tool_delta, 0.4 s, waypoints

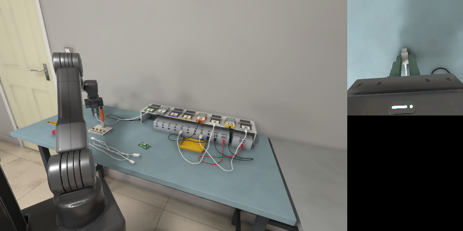R -532 489 1094, -13 96 25, 86 -2 51, 16. Base. Camera 505, 2 40 92, 100 -5 0

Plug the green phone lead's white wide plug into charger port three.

R500500501502505500499 B500500500
